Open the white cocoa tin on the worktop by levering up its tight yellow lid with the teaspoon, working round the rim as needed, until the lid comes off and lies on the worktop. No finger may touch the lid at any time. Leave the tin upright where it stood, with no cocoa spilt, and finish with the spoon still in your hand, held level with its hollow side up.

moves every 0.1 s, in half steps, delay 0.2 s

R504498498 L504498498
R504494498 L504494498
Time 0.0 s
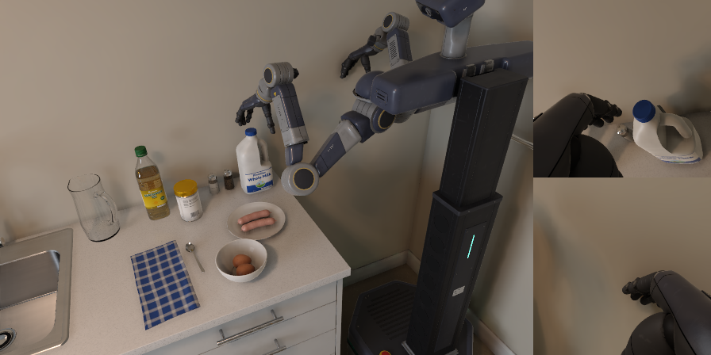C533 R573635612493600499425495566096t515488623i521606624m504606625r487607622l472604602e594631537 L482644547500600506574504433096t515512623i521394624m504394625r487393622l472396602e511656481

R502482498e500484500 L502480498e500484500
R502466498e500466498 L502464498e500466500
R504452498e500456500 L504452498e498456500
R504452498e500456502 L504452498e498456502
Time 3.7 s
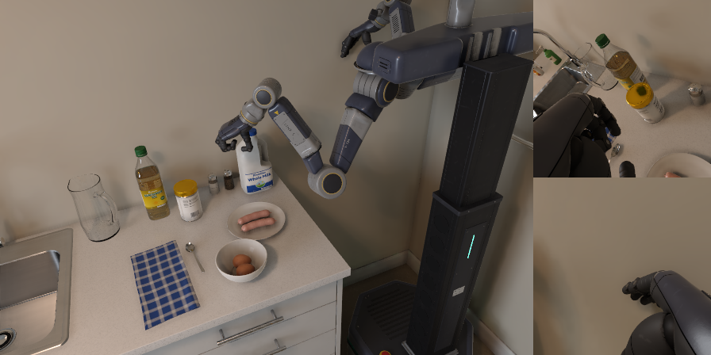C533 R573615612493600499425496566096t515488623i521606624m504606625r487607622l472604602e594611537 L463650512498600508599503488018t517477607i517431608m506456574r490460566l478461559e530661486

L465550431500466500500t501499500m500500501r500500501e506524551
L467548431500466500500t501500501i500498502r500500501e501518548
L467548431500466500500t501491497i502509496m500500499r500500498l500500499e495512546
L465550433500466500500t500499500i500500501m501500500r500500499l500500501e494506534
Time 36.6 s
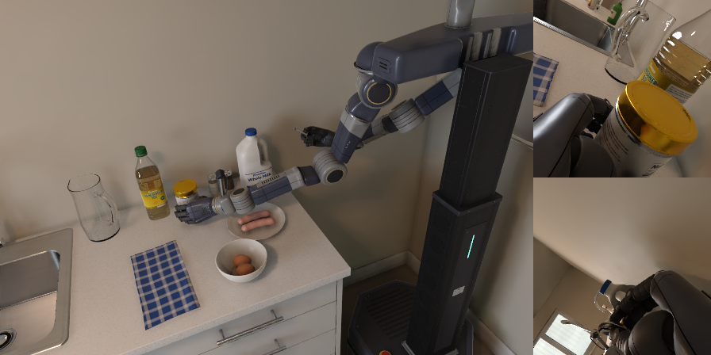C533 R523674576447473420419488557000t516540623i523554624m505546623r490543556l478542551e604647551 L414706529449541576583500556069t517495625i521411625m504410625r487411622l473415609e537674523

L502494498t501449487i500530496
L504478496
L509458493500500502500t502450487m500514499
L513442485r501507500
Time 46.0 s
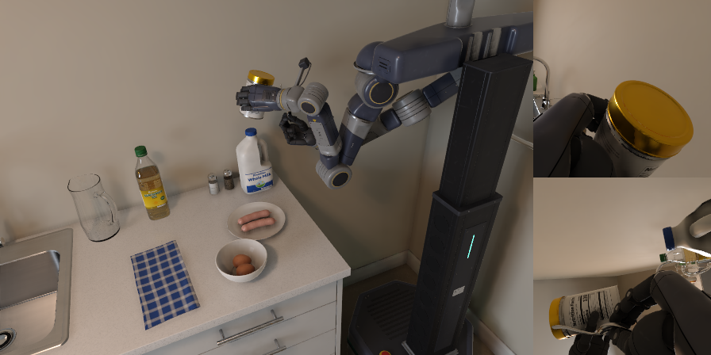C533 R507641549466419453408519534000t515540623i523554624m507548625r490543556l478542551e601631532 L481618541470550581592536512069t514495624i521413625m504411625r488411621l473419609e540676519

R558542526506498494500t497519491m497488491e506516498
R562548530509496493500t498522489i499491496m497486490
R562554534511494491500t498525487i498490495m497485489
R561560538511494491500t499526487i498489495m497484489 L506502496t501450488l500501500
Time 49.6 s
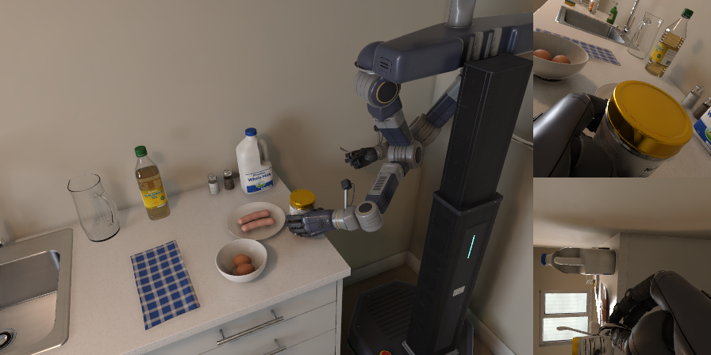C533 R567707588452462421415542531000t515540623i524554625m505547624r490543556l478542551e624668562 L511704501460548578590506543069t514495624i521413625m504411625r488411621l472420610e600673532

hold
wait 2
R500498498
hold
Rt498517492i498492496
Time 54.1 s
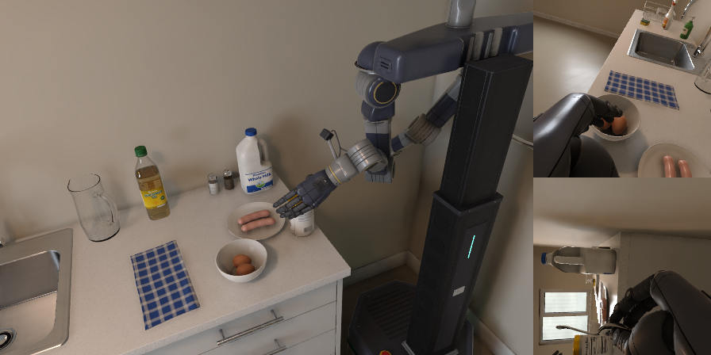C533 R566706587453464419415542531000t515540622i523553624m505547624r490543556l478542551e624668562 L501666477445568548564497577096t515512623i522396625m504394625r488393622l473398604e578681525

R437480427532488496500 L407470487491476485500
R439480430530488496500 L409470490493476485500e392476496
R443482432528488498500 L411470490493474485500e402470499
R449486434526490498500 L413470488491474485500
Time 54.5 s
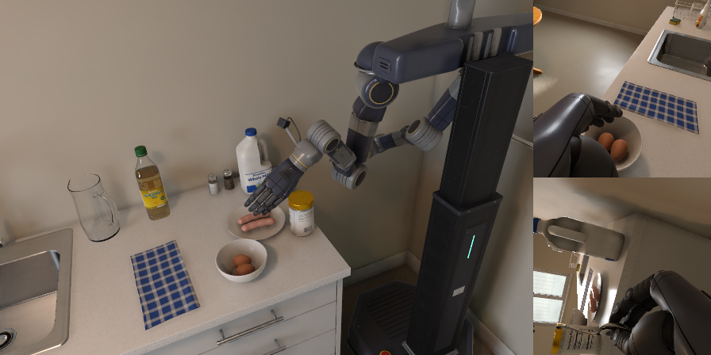C533 R554703573459482410413538532000t515540622i523553624m505547624r490543556l478542551e620664549 L482661475445576535550496587096t515512623i522396625m504394625r488393622l473398604e553680522

R452490436522492498500e491482459 L411470490491476485500
R458494439516494499500e492482465 L409470490491476487500
R462496443512496499500 L407470489491474487500
R468500448510496499500 L409470490493474487500
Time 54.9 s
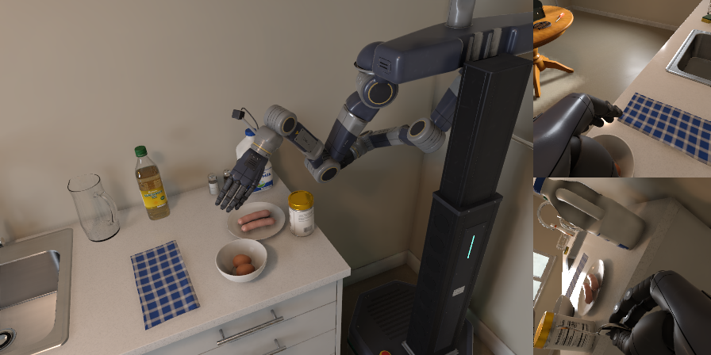C533 R540701557467503405411533532000t515540622i523553624m505547624r490543556l478542551e618661539 L458654472450584519530496595096t515512623i522396625m504394625r488393622l473398604e531671522

R473504450 L416470490493478487500
R477506452502500500500 L452480495495486492500
R481506457 L488492497
R492504473
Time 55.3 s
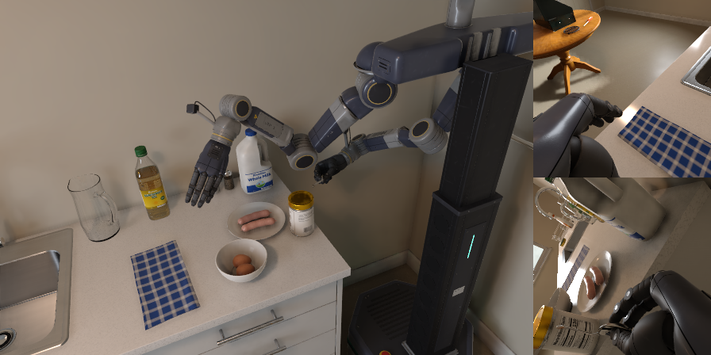C533 R533702545470508405411532531000t515540622i523553624m505547624r490543556l478542551e618658534 L439648470456590506513499599096t515512623i522396625m504394625r488393622l473398603e514658523

hold
hold
hold
hold
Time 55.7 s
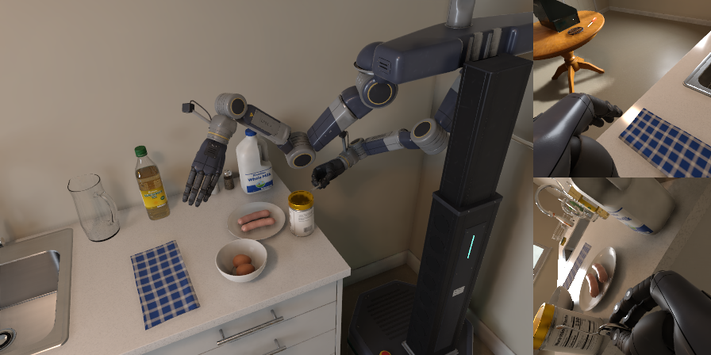C533 R531703540470508405411532531000t515540622i523553624m505547624r490543556l478542551e618658532 L438648470456590505511500599096t515512623i522396625m504394625r488393622l472398603e513656523

Ri498491497m499489494
L504500496
L504500496
Ri498492496m498491494
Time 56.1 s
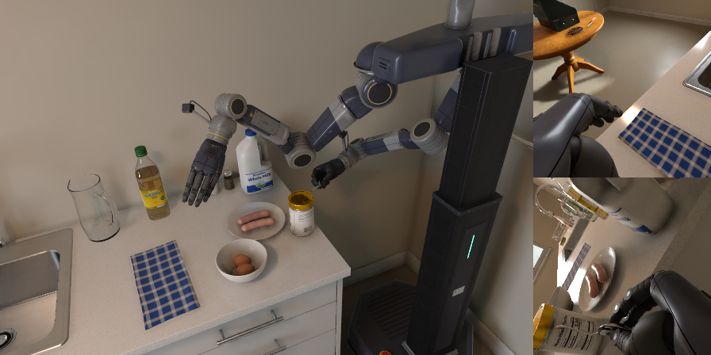C533 R530703541470509405411532532000t515540622i523553624m506548624r490543556l478542551e618658532 L438648470456590505512500599096t515512623i522396625m504394625r488393622l472398603e513656523

Rm498492495
hold
Ri499493497m498491495
Rm497492495
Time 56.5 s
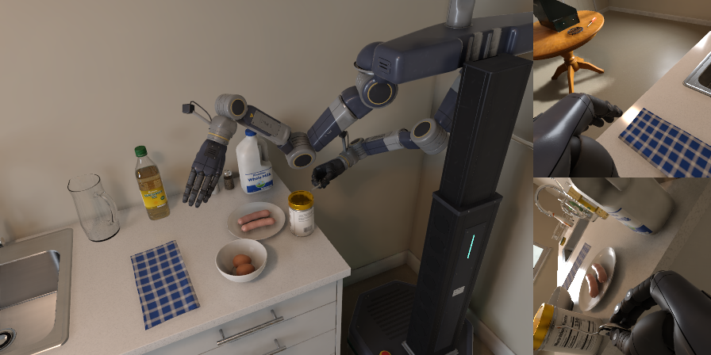C533 R531703541470509405411532532000t516540622i522553624m507548624r490543556l478542551e618658532 L438648470456590505512500599096t515512623i522396625m504394625r488393622l472397603e513656523

hold
Rm498491494
Rm500487491
Rm501486490
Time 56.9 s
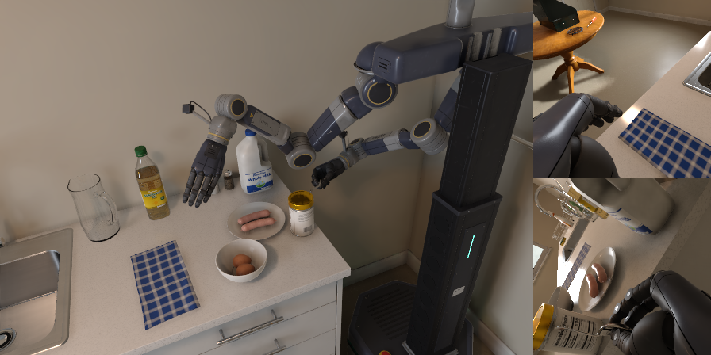C533 R530703541470509405411532532000t515540622i522553624m504548624r490543556l478542551e618658532 L438648470456590505512500599096t515512623i522396625m504394625r488393622l472397603e513656523

hold
Rt498517493m499489493
Ri499492497m499490495
hold
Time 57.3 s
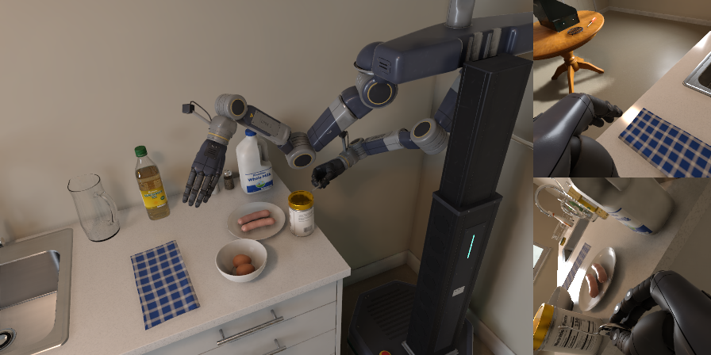C533 R530703541470509405411532532000t515540622i522553624m506547623r490543556l478542551e618658532 L438648470456590505512500599096t515512623i522396625m504394625r488393622l472397603e513656523

Rm498491495
Rm499490494
hold
Rm498492495
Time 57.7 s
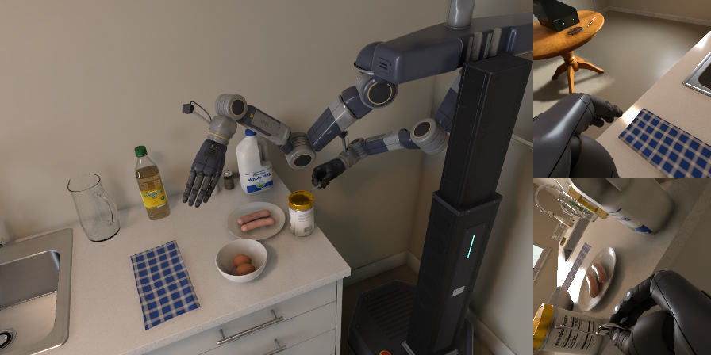C533 R530703541470509405411532532000t516540623i523553624m507547624r490543556l478542551e618658532 L438648470456590505512500599096t515512623i522396625m504394625r488393622l472397603e513656523

Rm499489493
hold
Rm497492495
Rm498491494
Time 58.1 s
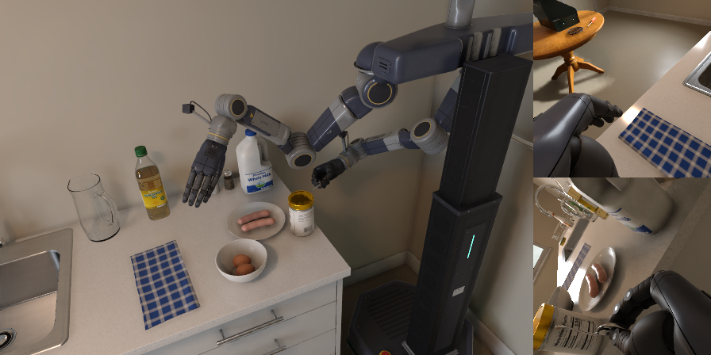C533 R530703541470509405411532532000t516540623i523553624m508548624r490543556l478542551e618658532 L438648470456590505512500599096t515512623i522396625m504394625r488393622l472397603e513656523

Rm499489493
Rm500486491
Rm500487492
Rm499489493
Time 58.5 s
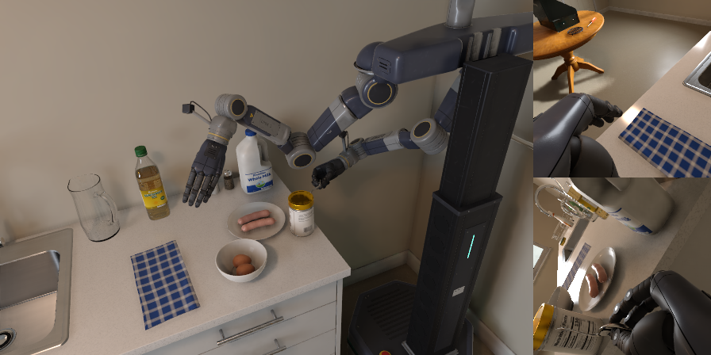C533 R530703541470509405411532532000t515540622i523553624m505547624r490543556l478542551e618658532 L438648470456590505512500599096t515512623i522396625m504394625r488393622l472397603e513656523

Rm499490494
hold
hold
Rm500488492
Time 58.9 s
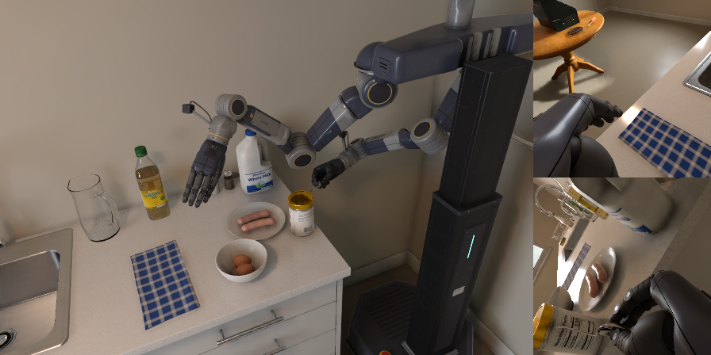C533 R530703541470509405411532532000t515540623i523553624m505547624r490543556l478542551e618658532 L438648470456590505512500599096t515512623i522396625m504394625r488393622l472397603e513656523

hold
hold
hold
hold
hold
hold
hold
hold
hold
hold
hold
hold
hold
hold
hold
hold
hold
hold
hold
Rt497517493m500489493
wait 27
R499498490t496517492i498491496m500489493
R493498483500500498500
R491498481
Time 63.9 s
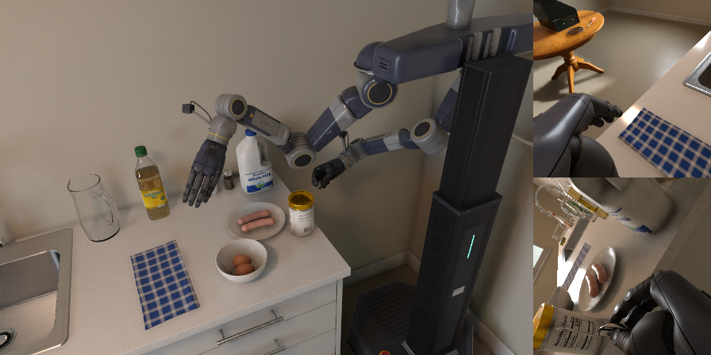C533 R530703541470509405411532532000t515540623i523553624m505547624r490543556l478542551e618658532 L438648470456590505512500599096t515512623i522396625m504394625r488393622l472397603e513656523

R493498481m499490494
R495494484502500500500
R497490488i499492497m499491495
R497488492m498493496
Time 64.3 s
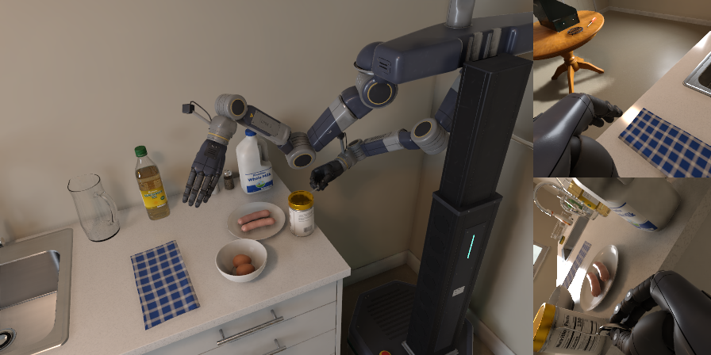C533 R528703537470509405411533531000t515540622i522553624m506547624r490543556l478542551e618657530 L438648470456590505512500599096t515512623i522396625m504394625r488393622l472397603e513656523

R499488492
R500486494t496517493i499492496m499490494
R502482496
R502482498
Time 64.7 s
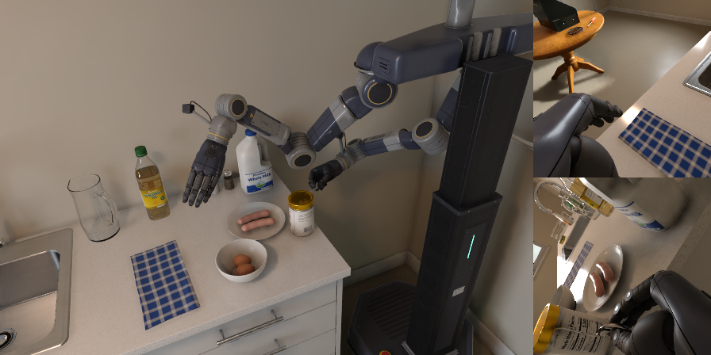C533 R527701535470510405411533532000t515540622i522553624m507548624r490543556l478542551e618656529 L438648470456590505512500599096t515512623i522396625m504394625r488393622l472397603e513656523

R502482498500498500500t497517493m499488493
R502484498
R502486496
R500486494m498490494
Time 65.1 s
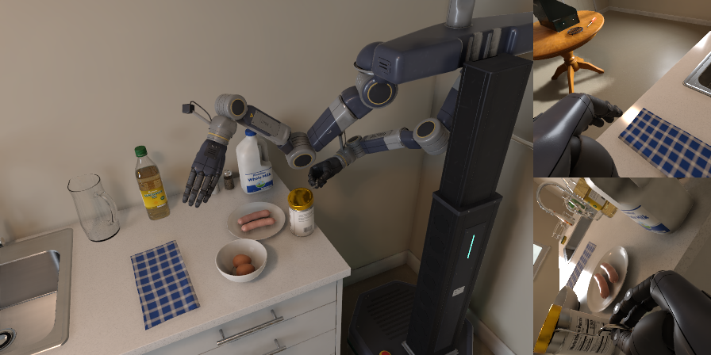C533 R527698535470510405411533532000t514540623i523553624m505548624r490543556l478542551e618655527 L438648470456590505512500599096t515512623i522396625m504394625r488393622l472397603e513656523

R499486492
R499488492e495488492
R499490490t497518492m497492495
R499490490
